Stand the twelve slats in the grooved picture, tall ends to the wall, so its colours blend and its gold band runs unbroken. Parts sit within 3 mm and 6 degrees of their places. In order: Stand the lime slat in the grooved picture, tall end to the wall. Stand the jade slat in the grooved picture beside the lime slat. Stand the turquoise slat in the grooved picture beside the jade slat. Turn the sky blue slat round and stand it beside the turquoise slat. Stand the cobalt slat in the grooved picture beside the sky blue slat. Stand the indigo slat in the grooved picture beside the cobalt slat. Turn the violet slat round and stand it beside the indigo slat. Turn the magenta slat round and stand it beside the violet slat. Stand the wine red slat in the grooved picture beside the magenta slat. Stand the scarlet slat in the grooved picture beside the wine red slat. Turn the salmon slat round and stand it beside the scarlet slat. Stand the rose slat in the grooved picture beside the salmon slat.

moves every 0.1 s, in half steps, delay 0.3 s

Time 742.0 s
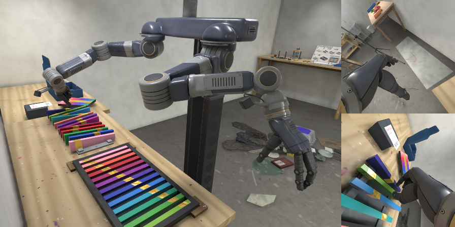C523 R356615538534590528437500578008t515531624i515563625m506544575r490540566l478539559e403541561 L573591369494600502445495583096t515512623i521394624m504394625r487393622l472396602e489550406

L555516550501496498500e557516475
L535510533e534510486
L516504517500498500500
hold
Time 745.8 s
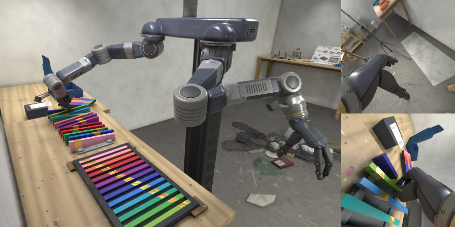C523 R356621538534590528437500578001t515536624i516560625m506544570r490540561l479540555e403546559 L595597386494600501440496580096t515512623i521394624m504394625r487393622l472396602e512555391

R514454480500490500500m500500497r500501498l500501498
R531474453500478500500
R549490422500464500500e494490481
R566498397501452498500t501511496m500501498r499501499l500501499e489494463
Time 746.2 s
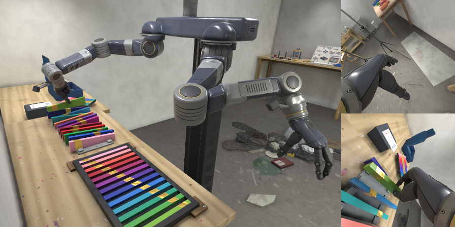C523 R357606535532590529434500575001t515535624i516560625m506544566r491540558l479540553e402537561 L595597386494600501440496580096t515512623i521394624m504394625r487393622l472396602e512554391

R578500382501444498500e488498449
R582498378500442500500e488500440
R584500379498442499500m500500499r500501499e489496429
R584500379498440499500e492500422
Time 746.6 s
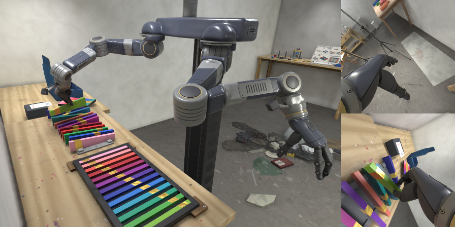C523 R370605514521590539412500548002t515536624i516560625m507545564r490542557l478541551e400535554 L595597386494600501440496580096t515512623i521394624m504394625r487393622l472396602e512554391

R584498379500440500500e498502411
R585498382500442500500e503504410
R586500384498442499500e510498404
R587500385498442499500e517498408
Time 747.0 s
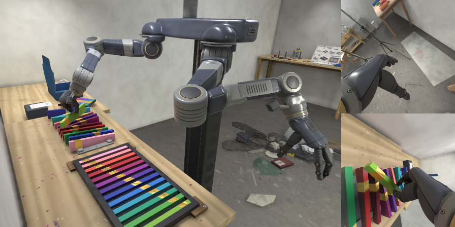C523 R388605487501590544400500503002t515535624i516559625m507545563r490542556l478542551e399535537 L595597386494600501440496580096t515512623i521394624m504394625r487393622l472396602e512555391

R588498388500442500500e524504409
R590498389498440499500e527498415
R593502392499440497500e531498421
R590498393498442499500e535496426
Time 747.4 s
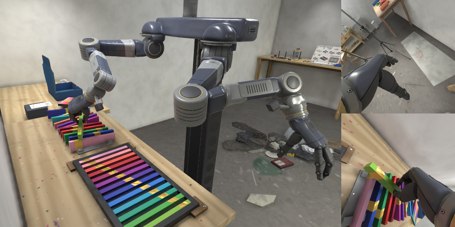C523 R404605464484590541407500464002t515535624i516559625m507545563r490542556l478542551e401535521 L595596386494600501440496580096t515512623i521394624m504394625r487393622l472396602e512555391

R592498394498442499500e541496429
R593498397500440500500e541498436
R594498398498440499500e543500441
R596498399498442499500e545506447
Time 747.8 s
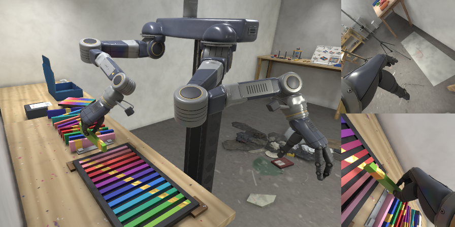C523 R424605438468590530432500427002t515535624i516559625m507545563r490542556l478542551e408534502 L595597386494600501440496580096t515512623i521394624m504394625r487393622l472396602e512555391

R595498400498442499500e549506448
R595500400498440499500e548506455
R596500403498440499500e551506456
R596498403498440499500e555508458
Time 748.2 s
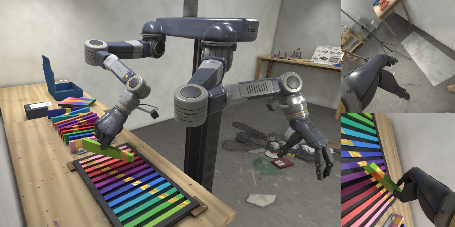C523 R445605414458590513471501404002t515535624i516559625m507545563r490542556l478542551e419535488 L595597386494600501440496580096t515512623i521394624m504394625r487393622l472396602e512555391

R596498403496440498500e558512460
R598498404496440498500e564518463
R594498407498442499500e574524464
R583506416498450499500e582532467
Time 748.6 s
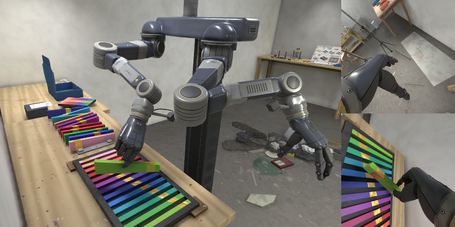C523 R467605391456590493517501402002t515535624i516559625m507545563r490542556l478542551e431536477 L595597386494600501440496580096t515512623i521394624m504394625r487393622l472396602e512554391

R566520432496458498500e581540474
R540540457496472498500
R515552479498486499500
R502542492
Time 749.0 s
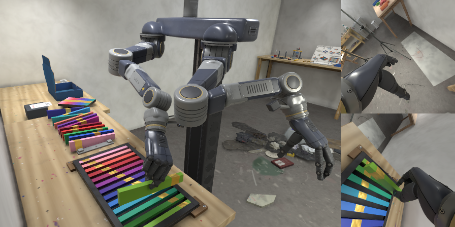C523 R490608369464590475558501419002t515535624i516559625m507545563r490542556l478542551e453543468 L595597386494600501440496580096t515512623i521394624m504394625r487393622l472396602e512555391

R497522501
R497510505
R498504504
hold
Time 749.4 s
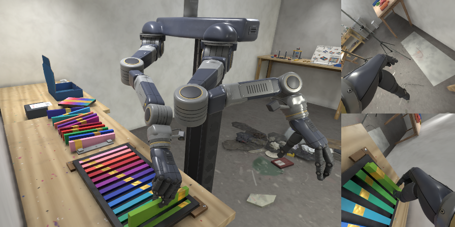C523 R493616366466590472564501423002t515535624i516559625m507545563r490542556l478542551e460549467 L595597386494600501440496580096t515512623i521394624m504394625r487393622l472396602e512555391

hold
hold
hold
hold
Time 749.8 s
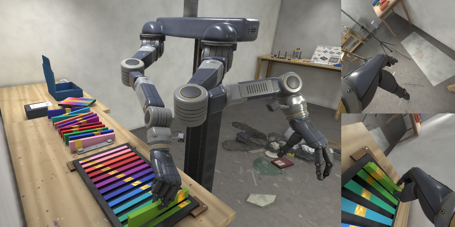C523 R492617366466590472563500423002t515535624i516559625m507545563r490542556l478542551e460550467 L595597386494600501440496580096t515512623i521394624m504394625r487393622l472396602e512554391

R498498508
hold
R497496505
hold
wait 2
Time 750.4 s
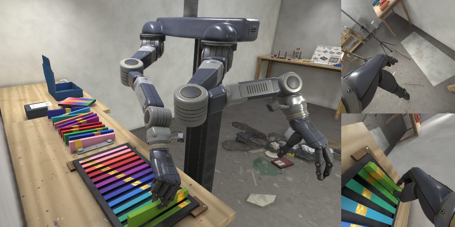C523 R492617366466590472563500423002t515535624i516559625m507545563r490542556l478542551e459550467 L595597386494600501440496580096t515512623i521394624m504394625r487393622l472396602e512554391

R500500500497500496500
R499502497496502496500
R497504501497502496500
R501506503
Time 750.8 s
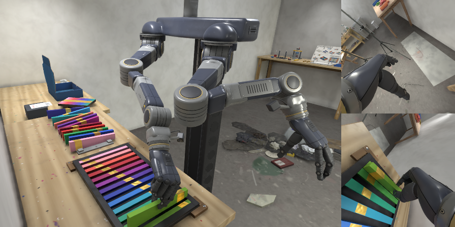C523 R492617366466590472563500423002t515535624i516559625m507545563r490542556l478542551e459550467 L595597386494600501440496580096t515512623i521394624m504394625r487393622l472396602e512554391

R500506504
R502508505
R500508504
R500508504
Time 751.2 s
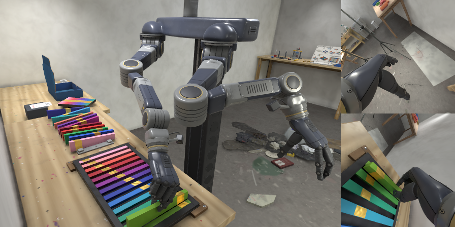C523 R492619365468590471563497422002t515535624i516559625m507545563r490542556l478542551e459551468 L595597386494600501440496580096t515512623i521394624m504394625r487393622l472396602e512554391

R500506504
hold
hold
hold
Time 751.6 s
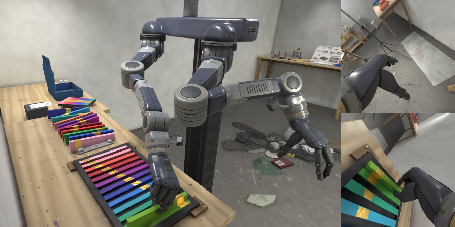C523 R492621365468590471563497422002t515535624i516559625m507545563r490542556l478542551e460553468 L595597386494600501440496580096t515512623i521394624m504394625r487393622l472396602e512554391

R500498504t501506498i501494498
Rt500501500i500499500
R497498505t500499500i500501500
R497496505t500498500i500503500
R499488506t500498500
R499474506
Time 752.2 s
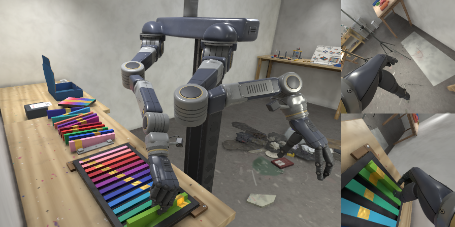C523 R492621365468590471563497422003t515534624i516560625m507545563r490542556l478542551e460553468 L595597386494600501440496580096t515512623i521394624m504394625r487393622l472396602e512554391

R499456506t500498500i499500500m500500502r500499502l500499501
R495444509m500498504l500500503e474464498
R479458523499500502500m500497506r500499506l500499503
R460482543498500504500t500499500m500500505r500499504l501498506
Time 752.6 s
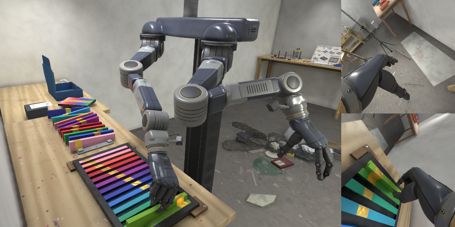C523 R491618366468590471563497422007t515532624i516563625m507545563r490542556l478542551e457550468 L595597386494600501440496580096t515512623i521394624m504394625r487393622l472396602e512554391

R438496565495500506500i500501500m500500504
R420498583495500506500r500500502e394484550
R410498593496500507500m500500502r500500502l500500502e393484565
R409500600495500509500m500500502r500500502e401494575
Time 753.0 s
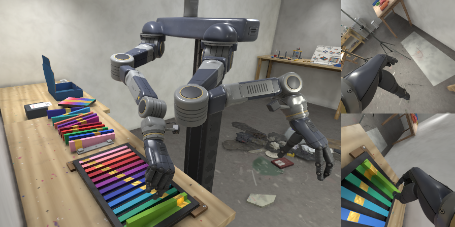C523 R487611370467589470563497422007t515531624i515563625m507543568r490541561l478540555e447545470 L595597386494600501440495580096t515512623i521394624m504394625r487393622l472396602e512555391

R410502602495500509500i500499500m500500502r500500502e409502586
R411502601495500509500m499500502r500500502e419504593
R413502601495500509500m499500502r500500502e428504602
R414502604495500509500e437502611
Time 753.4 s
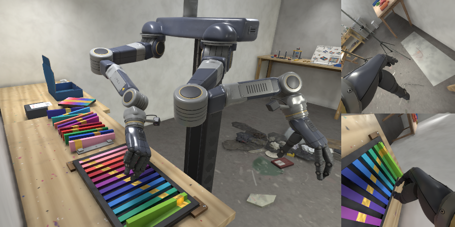C523 R465610392461585465563497422008t514531624i515564625m507543571r490540564l478539559e418543490 L595597386494600501440496580096t515512623i521394624m504394625r487393622l472396602e512554391

R414502607495500509500m500501502e447496619
R417500606495500509500e458498627
R419500607495500509500e471496633
R422502610495500509500e484488633
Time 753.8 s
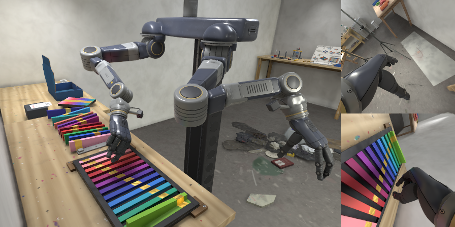C523 R447611411456581462563498422007t514531624i515563625m506543573r490540566l479539559e406543508 L595597386494600501440496580096t515512623i521394624m504394625r487393622l472396602e512555391

R423502611494500508500e497482638
R423502611494500508500
R427502613495500509500
R429502614495502509500
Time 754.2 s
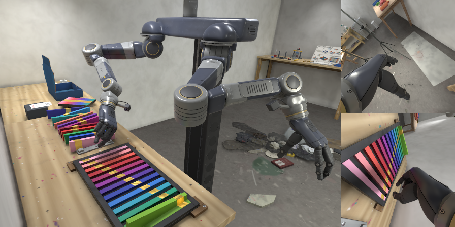C523 R429611435451577459563499423008t514531624i515563625m506544574r490540566l479539559e399543538 L595597386494600501440496580096t515512623i521394624m504394625r487393622l472396602e512555391

R431502609495502509500
R439504599495500509500
R454516573497500505500
R471528548498500504500
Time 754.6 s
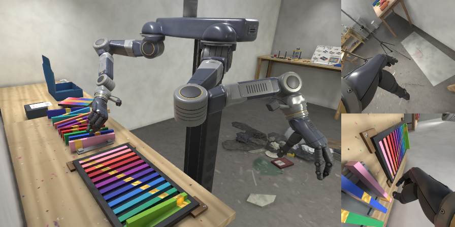C523 R411611463446571455563499422008t514531624i515563625m506544574r490540566l479539559e408537576 L595597386494600501440496580096t515512623i521394624m504394625r487393622l472396602e512555391

R486526524
R496518507
R499510502
hold
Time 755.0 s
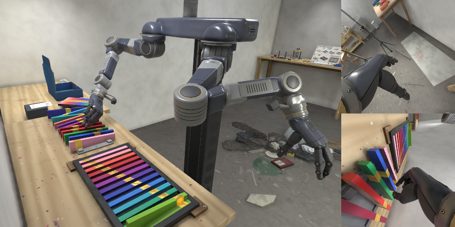C523 R402615477443567453563500423008t514531624i515563625m506544574r490540566l479539559e416538586 L595597386494600501440496580096t515512623i521394624m504394625r487393622l472396602e512555391

hold
hold
hold
hold
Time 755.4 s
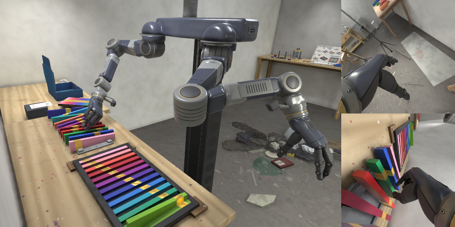C523 R401617477443567453563500423008t514531624i515563625m506544574r490540566l479539559e416539586 L595597386494600501440496580096t515512623i521394624m504394625r487393622l472396602e512555391

R503500499
R504500497
hold
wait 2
R500508500
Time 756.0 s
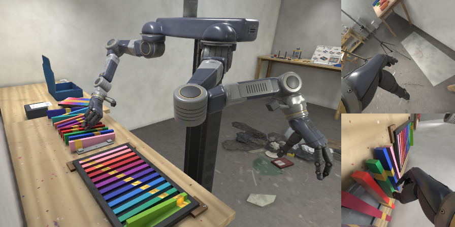C523 R402617477443567453563500423008t514531624i515563625m506544574r490540566l479539559e415540586 L595597386494600501440496580096t515512623i521394624m504394625r487393622l472396602e512555391

R501516498
R501522498
R500524500
R502518501
R501508503
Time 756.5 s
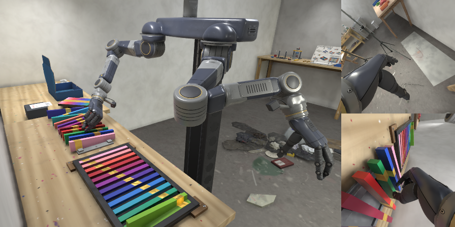C523 R402619476443567453563500423008t514531624i515563625m506544574r490540566l479539559e415543585 L595597386494600501440496580096t515512623i521394624m504394625r487393622l472396602e512555391

R501502503
hold
hold
hold
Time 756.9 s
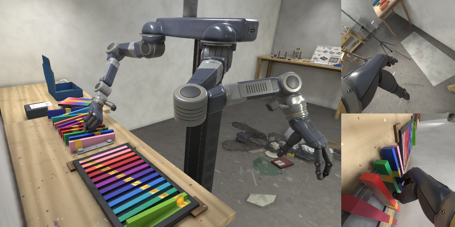C523 R401623476443567453563500423008t514531624i515563625m506544574r490540566l479539559e416545585 L595597386494600501440496580096t515512623i521394624m504394625r487393622l472396602e512555391

Rt500504500i500497500
Ri500496500
Rt500505500i500496500
Rt500505500i500495500
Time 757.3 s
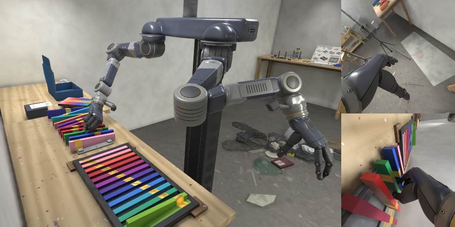C523 R401623476443567453563500423008t514531624i515563625m506544574r490540566l479539559e416545585 L595597386494600501440496580096t515512623i521394624m504394625r487393622l472396602e512555391

Rt501503499i501497499m500500499
Rt501507497i501493497m500500497r500500498l500500499
Rt502511496i502489496r500500497l501500497
Rm500500497
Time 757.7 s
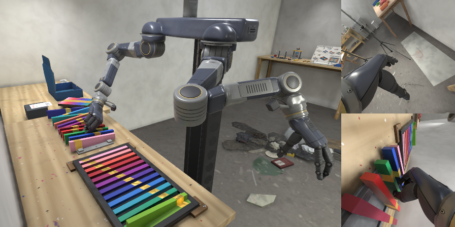C523 R401623476443567453563500423003t514534625i515560626m506544575r490540566l479539559e416545585 L595597386494600501440496580096t515512623i521394624m504394625r487393622l472396602e512555391

R502496501m500500497r500500497
R502486501m500500497r500500497l501500498
R502472501t501511497m500500497l501500498
R502446501m500500497r500500497l500500498
